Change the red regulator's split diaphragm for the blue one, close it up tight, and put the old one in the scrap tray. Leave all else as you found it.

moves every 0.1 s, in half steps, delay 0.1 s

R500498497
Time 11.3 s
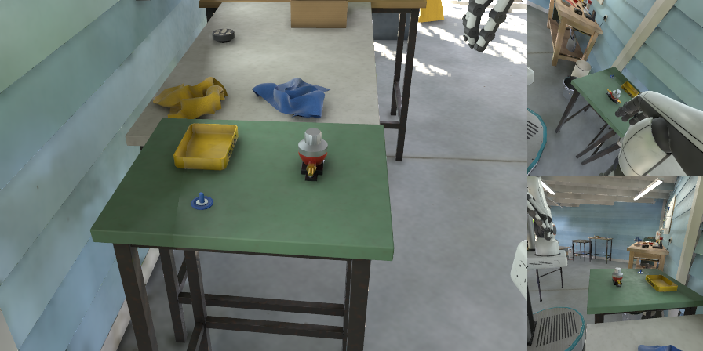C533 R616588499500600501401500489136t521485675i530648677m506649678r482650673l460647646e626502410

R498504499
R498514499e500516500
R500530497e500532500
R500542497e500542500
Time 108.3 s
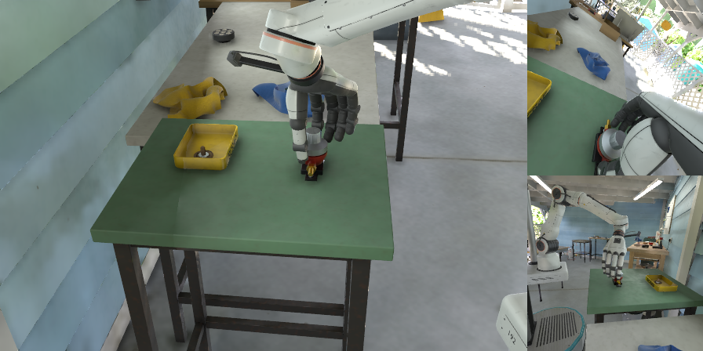C533 R519633489500600499538501593073t521519677i530613679m505614678r482614672l461616656e588534404

R502496497500414503500
R503496495500424503500
R502496497500432503500
R503496500500442503500
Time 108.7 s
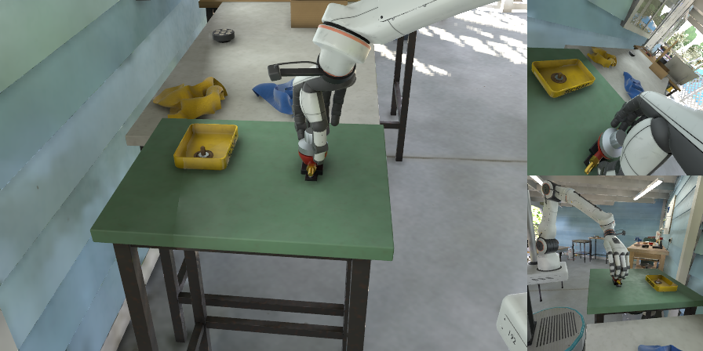C533 R519633489501600499476501597073t521519677i530613679m505614678r482614672l461616656e602528398

R504496501500452503500
R503498500500458503500
R502498501500462503500
R503498500499464502500
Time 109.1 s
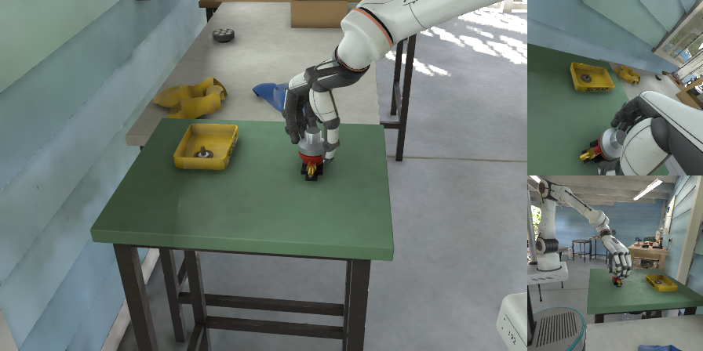C533 R519633489501600500443501582073t521519677i530613679m505614678r482614672l461616656e606527397

R503498500499464502500
R502498501499464502500
R502498501499464502500
R502498501499462502500
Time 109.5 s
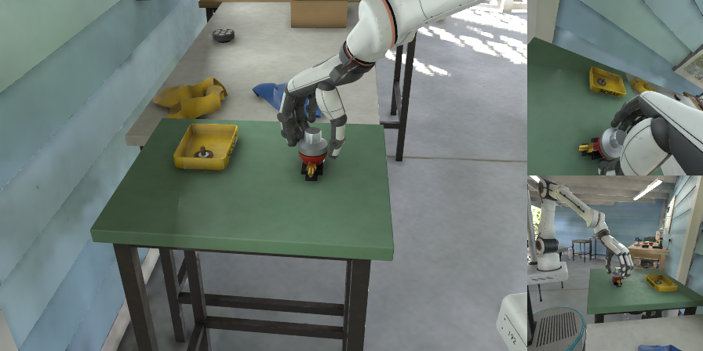C533 R519633489501600500423501563073t521519677i530613679m505614678r482614672l461616656e607527399

R503498500499460502500
R501498498498454503500
R500498500498448503500t500504500i500496499m500496500r500497500l500498499
R502498501499440502500i500497499m501499500l500497499
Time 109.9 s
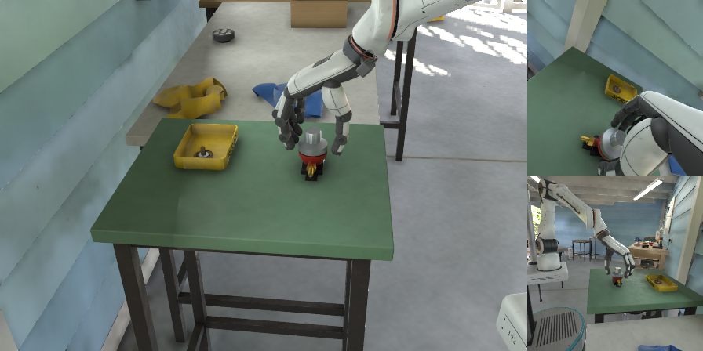C533 R519633489501600500406501535073t521520677i530613679m505614678r482614672l461616656e606529403

R502498501499434502500t500501500i500499500r500499500l500501500
R502498501497424500500t500502500i500499500m500499500r500499500l500499500
R502500501497414500500t500507499i500497500m500497500r500494500l500494500
R502500501497410500500t500503500r500496500l500496500
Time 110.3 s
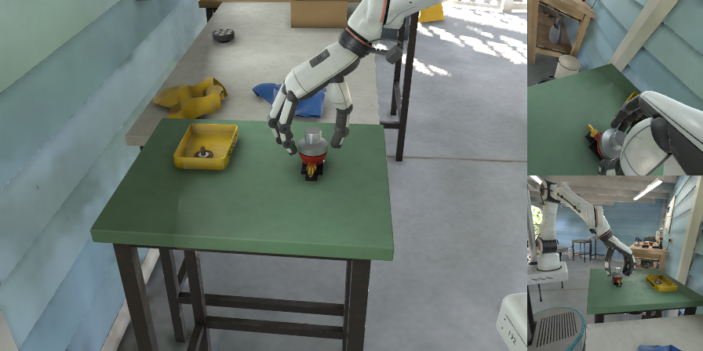C533 R519633489501600501402501482067t522523677i530611678m506611678r482611673l461614655e601533414

R502500501497410500500t500504500i500495500m500495500r500495500l500495500
R503500500496412499500t500503500i500496500m500495500r500495500l500495500
R501500498496416499500i500496500m500495500
R500500500497446498500t500503500i500496500m500495500r500495500l500495500
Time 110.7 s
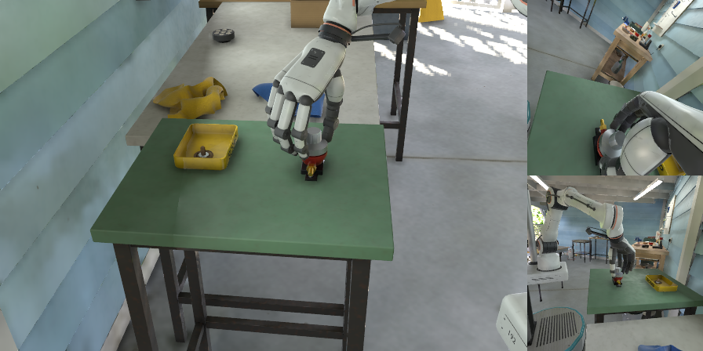C533 R520633489499600501435500424056t522528676i530605678m506605678r482604673l461607655e592544430

R498500499497480498500t500498500i500496500m500495500r500495500l500495500
Ri500501500m500495500r500495500l500495500
Rt500502500i499500500m500501500r500498500l500498500
R503498500501502498500t500508499i500497499m500500499
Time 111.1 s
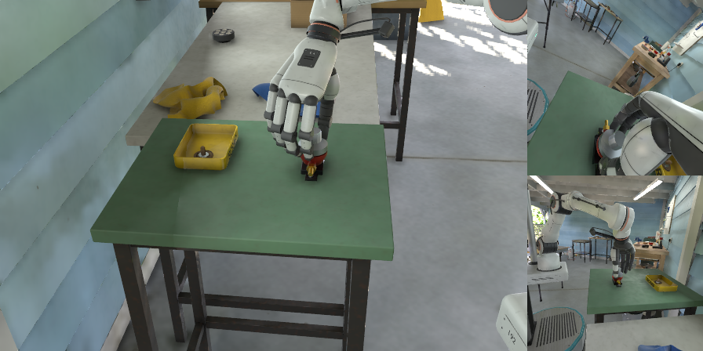C533 R519633489499600500448500414054t522527676i530604678m506601678r482598673l461601655e587550435

R503498500501528498500t500514498i500493499m500498499
R502498497500564500500t501515498i500492499m500495499
R502498497500584500500
R501498496502588501500t502514498i499491499m500494499r500499500l500499500
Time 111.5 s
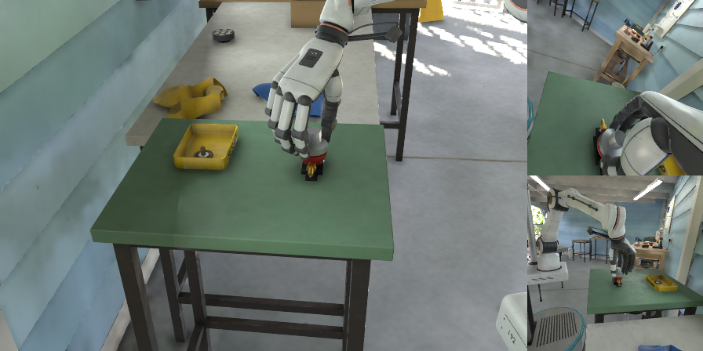C533 R519633489501600500424501435051t521530676i530603678m506602678r482598673l461601655e590546431

R501498496502590501500
R502498497503594502500
R502498497504586501500
R502498497504576501500
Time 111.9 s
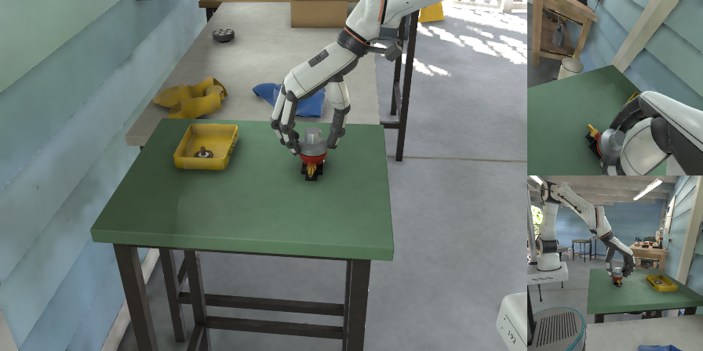C533 R519633489501600499400501497051t521530677i530603678m505602678r482597673l461600655e600534416

R501498496504566501500
R501498496503556500500
R501500496503550500500
R502500497503546500500
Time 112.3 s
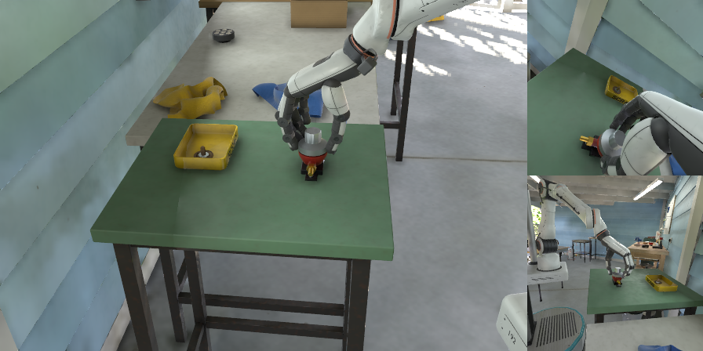C533 R519633489500600499410501543051t521530677i530603678m505602678r482597673l461600655e605529404

R501500496501542498500
R501500496501538498500
R501500496501536498500
R501498496502536497500
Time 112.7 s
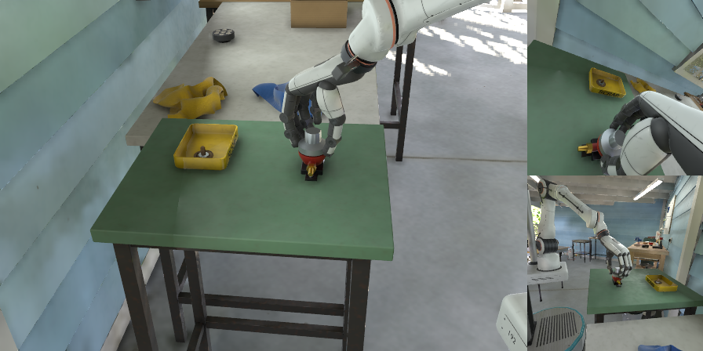C533 R519633489499600499427500568051t521531677i530603678m505602678r482597673l461600655e607527399

R501500496501536498500
R501500496501536498500
R501500496500540497500
R500500497500544497500
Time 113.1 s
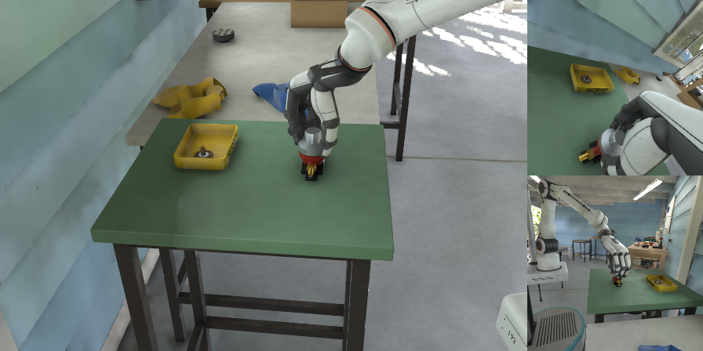C533 R519633489499600499449500586051t521531677i530603678m505602678r482597673l461600655e607527397

R500500497501550498500
R500500497502560497500
R500500497501570496500
R500500497500580497500
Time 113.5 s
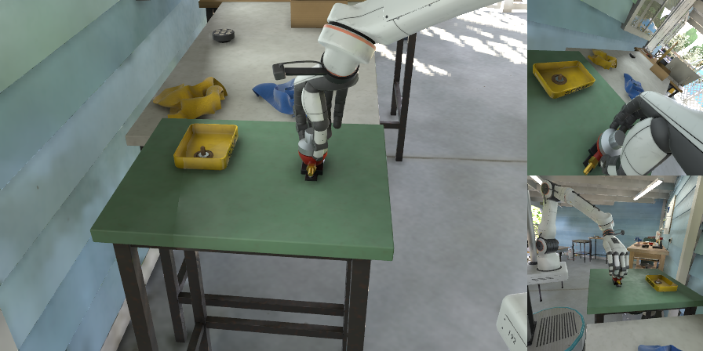C533 R519633489499600500488500599051t521531677i530603678m505602678r482597673l461600655e603528397

R500500500501586498500
R500500500500592497500
R500498500500592497500
R500498500500590497500
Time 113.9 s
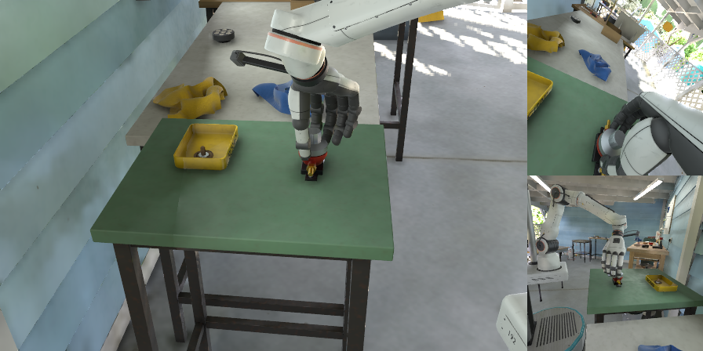C533 R519633489499600500551501586051t522530677i530603678m505602678r482597673l461600655e590533403

R500500500500590497500t501511498i500493499m500496499
R500500500500588497500t500504500i500497500m500499500
R500498500498582499500t500499500i500501500m500501500
R501500498498552499500t500499500i500501500m500501500r500502500l500502500
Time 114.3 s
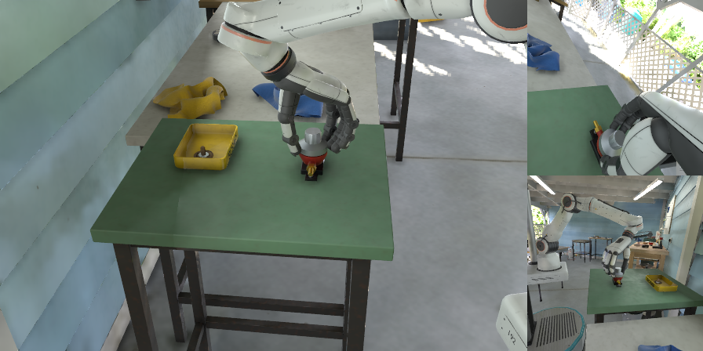C533 R519633490500600501593500535052t521530677i530604679m505602678r482597673l461600655e574545414

R501500498498520499500t501498500i500502500m500501500r500503500l500503500
Rt501498500i500502500m500502500r500504500l500504500
Rt500495500i500505500m500505500r500506500l500506500
Rt500491500i500508500m500510500r500514500l500514500
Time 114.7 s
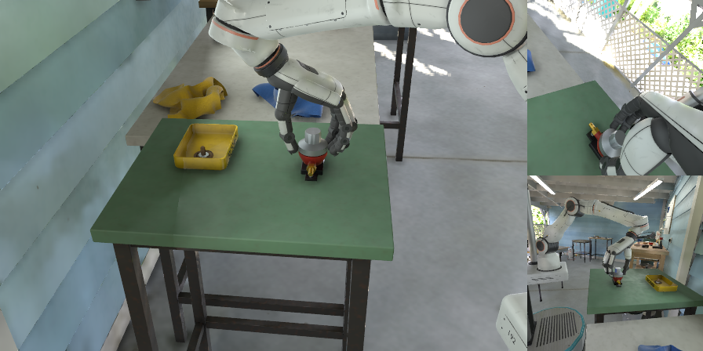C533 R519633490500600500598500520057t522527677i530606679m505605679r482601673l461604655e569550419

Rt500493500r500512500
R501498498500494500500m500504500
R501498498499464502500m500500499
R502498497499432502500
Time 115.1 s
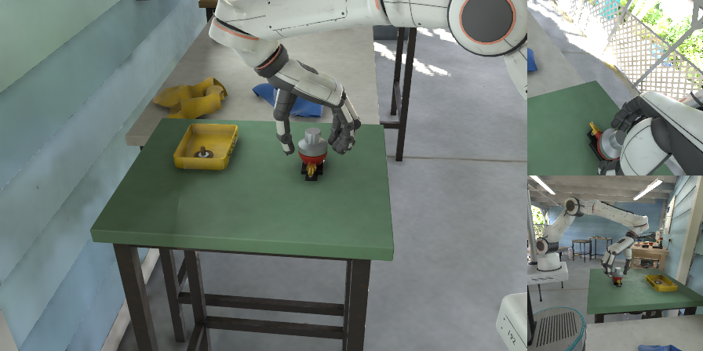C533 R519634490500600500597500525072t522520677i530613679m505614679r482614673l461617655e569550419

R503494495500414500500
R502494497502410501500
R502496497500410503500
R502496497500410503500
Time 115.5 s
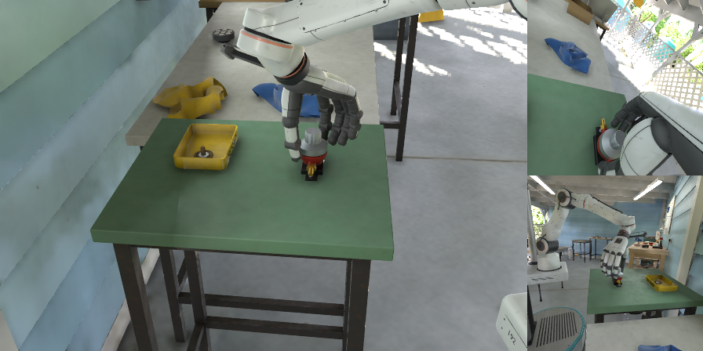C533 R519634490500600499563500578072t522520677i530613679m505613678r482614673l461617655e581538408

R502496497502408501500
R502496497500408503500
R503496495500416503500
R504496498500426503500
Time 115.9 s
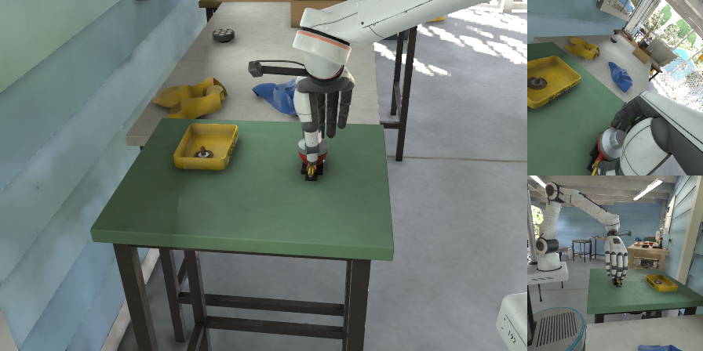C533 R519634489501600499499501600072t522520677i530613679m505613678r482614673l461617655e597530400

R504498498500436503500
R503498500500446503500
R503496500500454503500
R502496501500460503500
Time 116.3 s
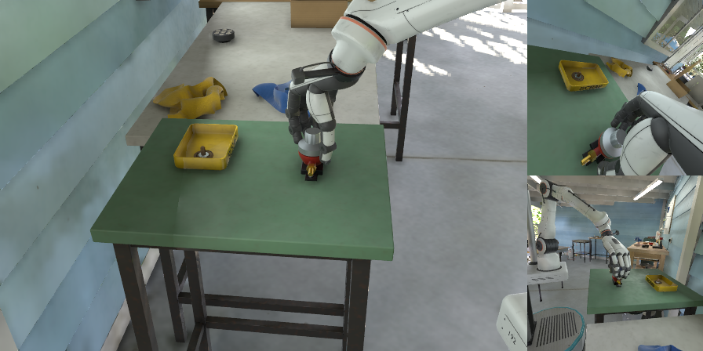C533 R519634489502600499454501589072t522520677i530613679m505613678r482614673l461617655e605527397

R502496501500462503500
R502498501499464502500
R503498500499464502500
R503498500499464502500
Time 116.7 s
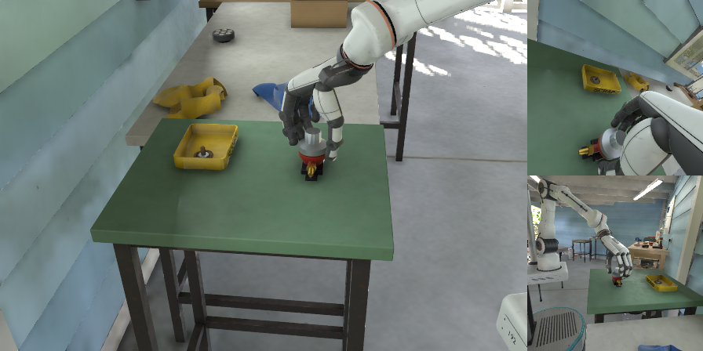C533 R519633489501600500431501572072t522520677i530613679m505613678r482614673l461617655e607527398

R502498501499464502500
R502498501498462503500
R502498501498456503500
R502498501499452502500t500501500i500499500l500499500
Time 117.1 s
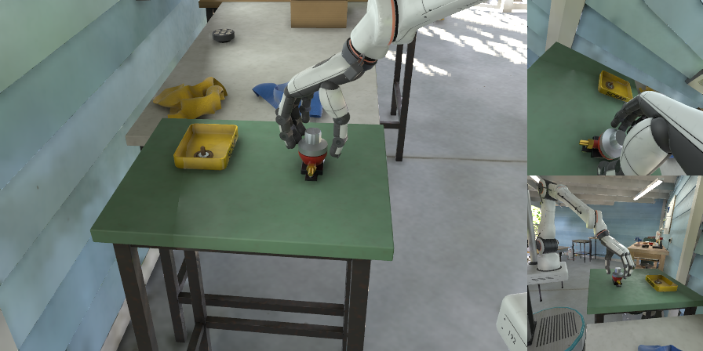C533 R519633489501600500413501549072t522520677i530613679m505613678r482614673l461617655e606528401

R500498500499446502500t500502499i500498499r500497500l500496500
R501498498499440502500t500507499i500496499m500499500
R502498501499432502500t500503500m500498500l500498500
R500500500497420500500t500503500m500499500
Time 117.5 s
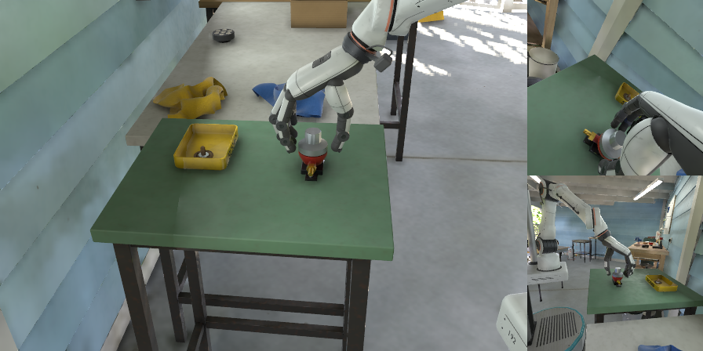C533 R519633489501600501400501508067t522524676i530610678m505612678r482611673l461613655e604530408

R502500501497412500500t500507500i500496500m500497500r500495500l500496500
R502500501497410500500t500504500m500495500l500495500
R502500501496412499500t499503500i500496500r500495500l500495500
R502500501496412499500t499497500i500496500m500495500r500495500l500495500
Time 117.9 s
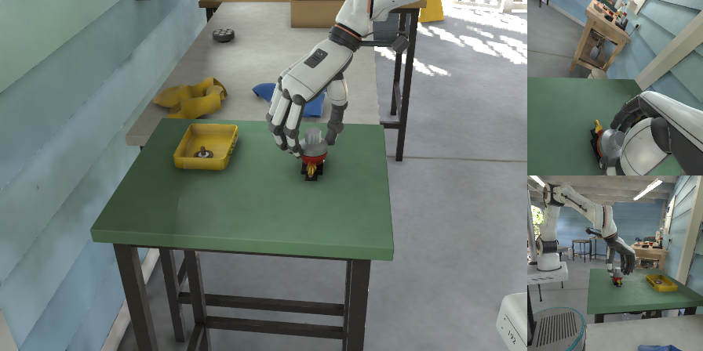C533 R519633489499600502416501446058t522528676i530606678m505608678r482607673l461609655e596539423

R500500500497422498500i500496500m500495500r500495500l500495500
R501500498497456498500t500498500i500496500r500495500l500495500
Ri500501500m500496500r500495500l500495500
R503498500m500496500r500495500l500495500
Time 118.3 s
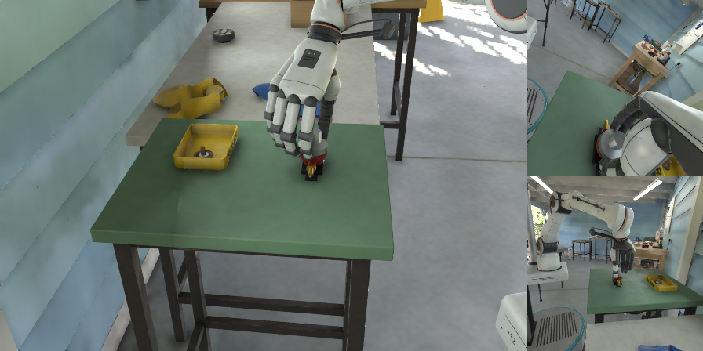C533 R519633489499600501448500415056t521526676i530603678m505602678r482601673l461603655e587549434

R501498498500500497500i500501500m500501500r500498500l500499500
Rt500506500i500497500m500499500
Rt501511499i500493499m500498499
Rt501515498i500492499m501496499
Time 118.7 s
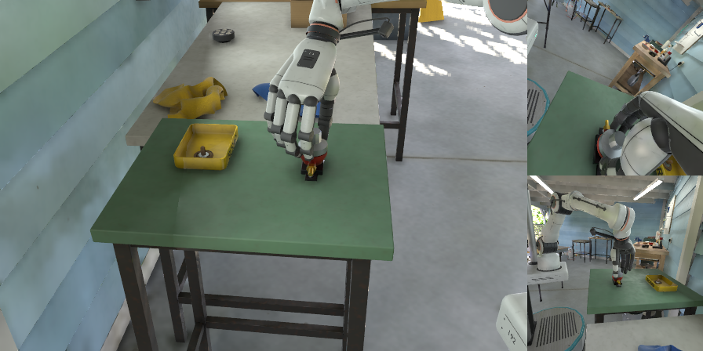C533 R519633489500600500448500415054t521528676i530603678m505602678r482598673l461601655e586550435

R501498498500514500500
R501498498500546500500t501514498i499491499m500494499r500498500l500498500
R502498497502574501500m500494499
R502498497502586501500
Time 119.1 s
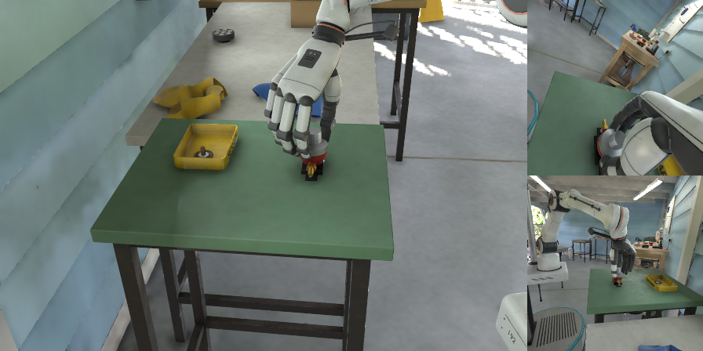C533 R519633489501600500430501429051t521530676i530602678m506602678r482597673l461600655e589547433

R502498497502590501500
R502498497502592501500
R502500497504588501500
R502500497504580501500
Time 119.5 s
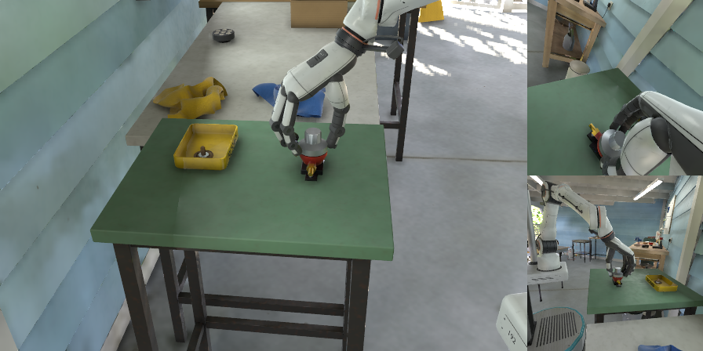C533 R519633489501600498401501488051t521530677i530602678m506601678r482596673l461599655e599535418

R502498497504572501500
R502500497503562500500
R502500497503554500500
R502500497504548498500
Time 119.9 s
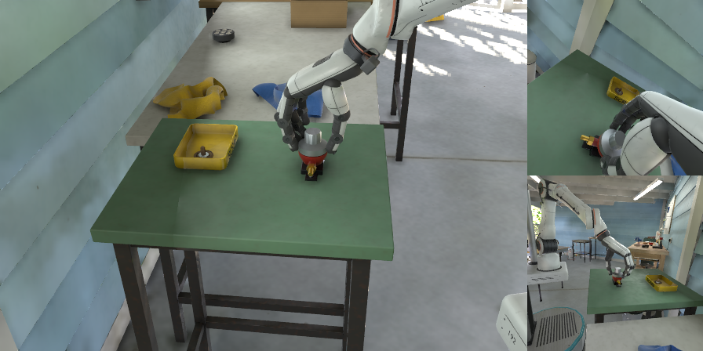C533 R519633489500600499408500539051t521530677i530602678m506602678r482596673l461599655e605529405

R502500497504542498500
R502500497501538498500
R502500497501538498500
R502500497501536498500
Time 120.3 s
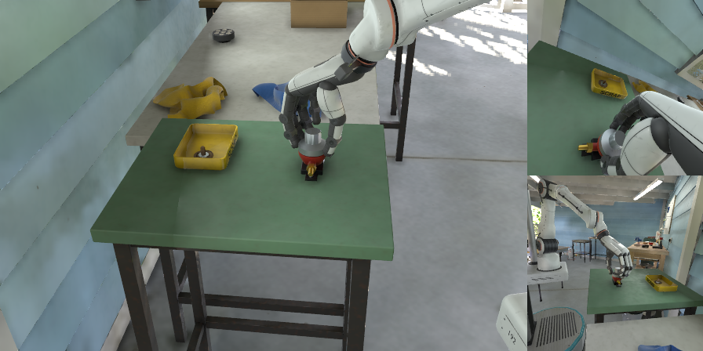C533 R519633489499600499425500566051t521530677i530603678m506602678r482596673l461599655e607528399

R502500497501536498500
R501500496501536498500
R501500496501538496500
R502500497501542496500
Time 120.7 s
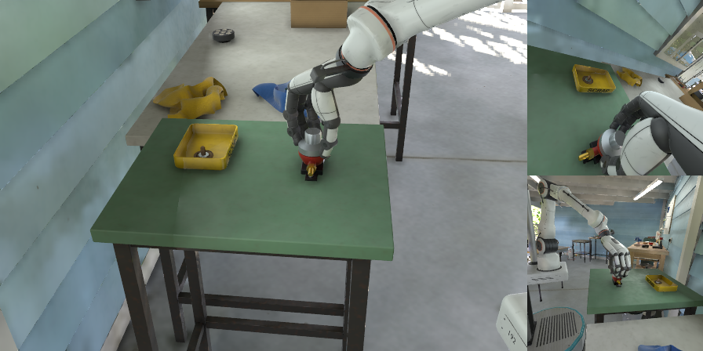C533 R519633489499600499446500584051t521530677i530603678m506602678r482596673l461599655e607527397

R502500497500546497500
R502500497501554498500
R501500498501564498500
R501500498501576496500
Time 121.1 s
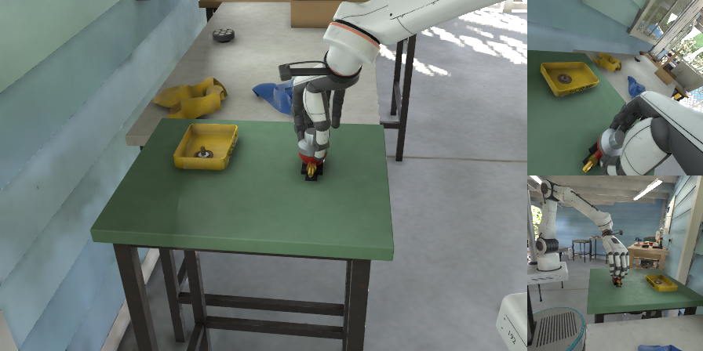C533 R519633489499600500481500598051t522531677i530603678m506602678r482596673l461599655e604528397

R501500498501584496500
R500500500500590497500
R500500500500592497500
R500500500500592497500
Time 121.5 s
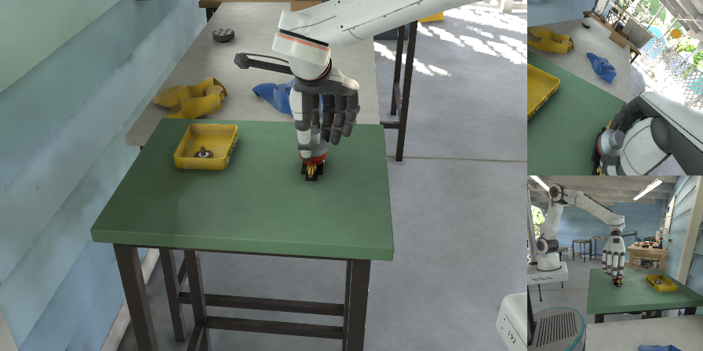C533 R519633490499600500543501590051t522530677i530603678m506602678r482596673l461599655e592532402

R501500498500590497500
R501500498500590497500t500507499i500495499m500497499
R501500498498588499500t500501500i500499500m500499500
R501500498498570499500t500499500i500501500m500501500r500501500l500501500
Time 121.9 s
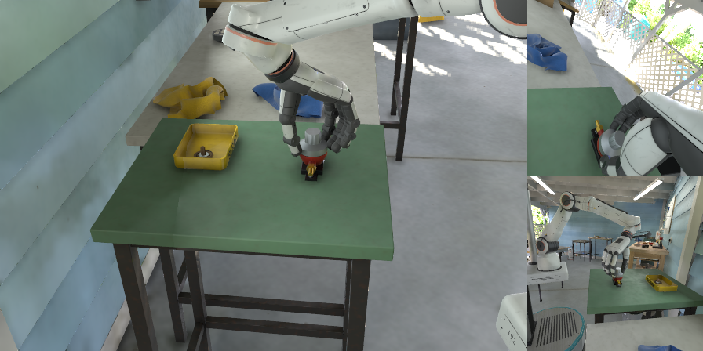C533 R519633490499600501590500543051t522530677i530603678m506602678r482596673l461599655e576543412

R501500498498536499500t500498500i500501500m500501500r500502500l500502500
Rt500498500i500502500m500502500r500503500l500503500
Rt500497500i500503500m500503500r500503500l500504500
Rt500493500i500508500m500508500r500512500l500512500
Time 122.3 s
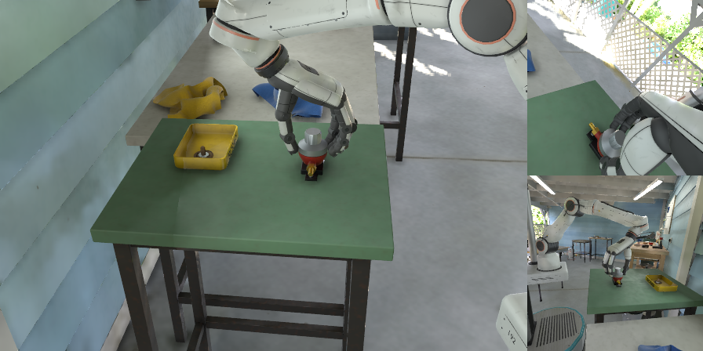C533 R519634490500600500598500520056t522527677i530605678m506604679r482598673l461602655e570550419

R501498498500492500500t500492500i500508500m500509500r500515500l501512500
R501498498500460500500t500494500l501510500
R501496498499430502500l500505500
R503496495499414502500
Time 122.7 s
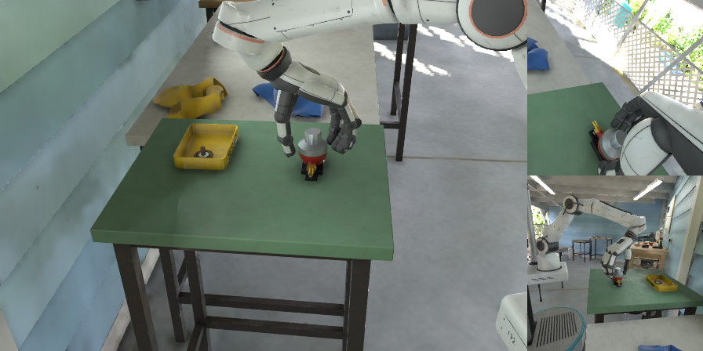C533 R518634490500600500592500540072t521520677i530613678m505613679r482613673l461615655e571548416

R502496497500410500500
R501496496502410501500
R501496496500410503500t500501500
R503496495500408503500
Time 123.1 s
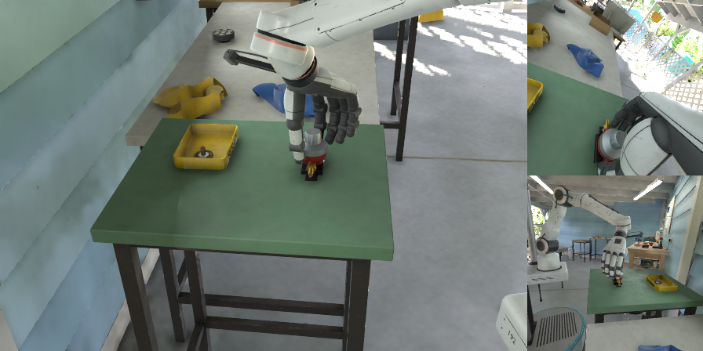C533 R518634490500600499547501588073t521519677i530613678m505614679r482614673l461616655e585535406

R505496496500410503500
R505496496500418503500
R502496497500426503500
R501498498500436503500
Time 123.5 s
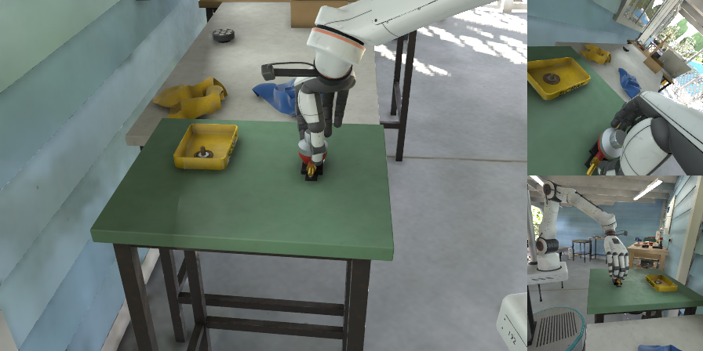C533 R519634489501600499484501599072t521520677i530613678m505614679r482614673l461616655e600529398

R503498500500448503500
R504498501500454503500
R504496501500460503500
R503496500500462503500
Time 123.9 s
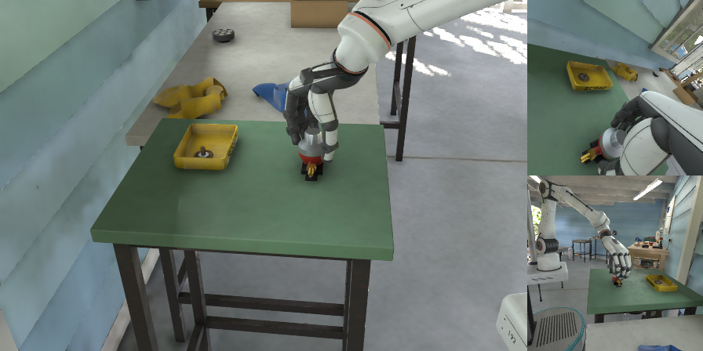C533 R519634489501600500447501585072t521520677i530613678m505614679r482614673l461616655e606527397

R502498501499464502500
R502498501499466502500
R502500501499466502500
R503498500499464502500
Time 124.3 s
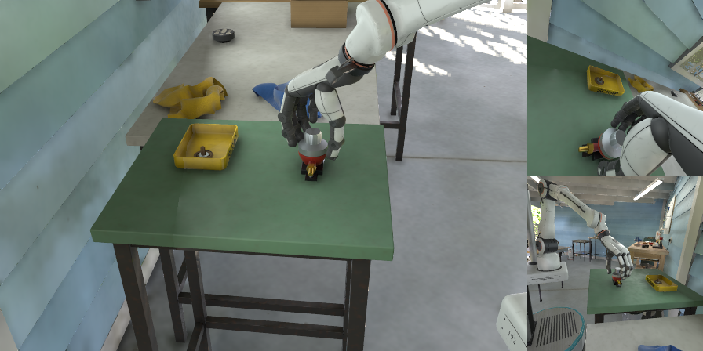C533 R519634489501600500426501567072t521520677i530613678m505614679r482614673l461616655e607527398

R503498500499462502500
R500498500498458503500
R500498500498452503500t500501500i500499500m500498500r500499500
R500498500499446502500t500502500r500497500l500497500
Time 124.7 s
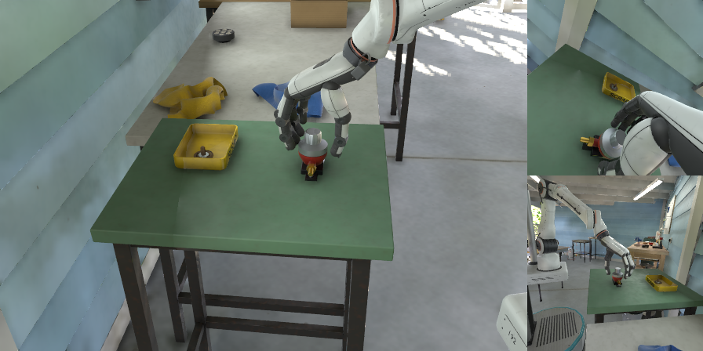C533 R519634489501600500409501541072t521520677i530613678m505614679r482614673l461616655e606528402

R501498498499438502500t500508499i500495499m500497499
R502500501497432500500t500503500i500497500l500498500
R502498501497420500500t500506499i500496499m500497499l500499500
R502500501497412500500t501512498i500493499m500494499r500493500l500494500
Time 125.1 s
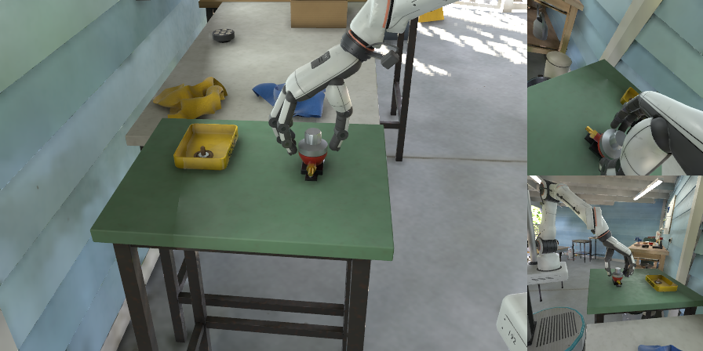C533 R519634489501600501400501494064t522525676i530610678m506611678r482611673l461614655e602532412

R502500501497410500500t500503500i500495500m500496500r500495500l500495500
R502500501496412499500t499497501i500497501m500496501r500495500l500495500
R500498500496412499500i500502501m500496501r500495500l500495500
R500500500496422499500m500495500r500495500l500495500
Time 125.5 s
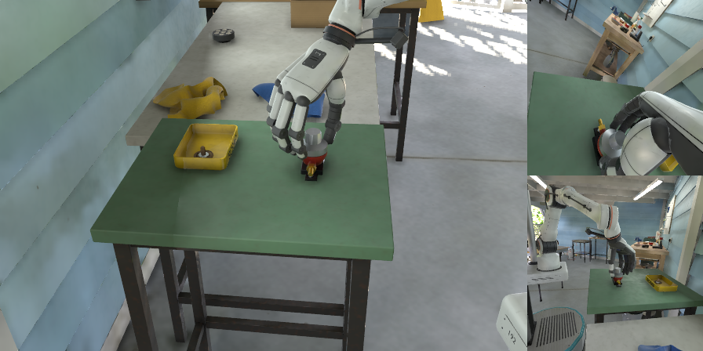C533 R520633489499600502426501432057t522527676i530605678m506605678r482605673l461608655e593542427

R498500499497456498500m500495500r500495500l500495500
Rt500505499i500496499m500499499r500497500
Rt501519497i499489498m500496499l500498500
R504498498498500499500t503531493i499483497m500493498
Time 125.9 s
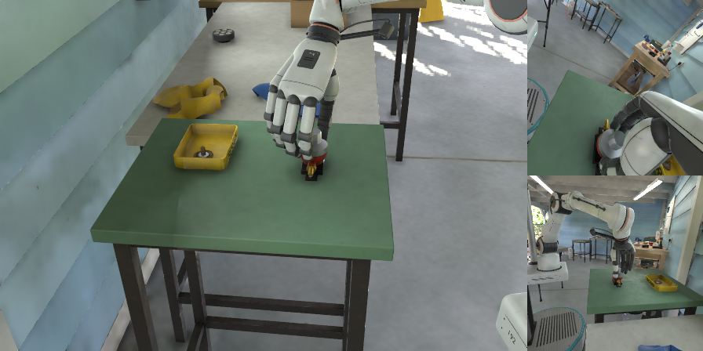C533 R519634489500600501448501415054t521528676i530604678m505602678r482599673l461602655e587550435

R502498497t503535491i499482496m501490497
Rt504535491i500481496m501488497r500499500l500499500
R501498496500508500500i500480496r500497500l500498500
R501498496500538500500
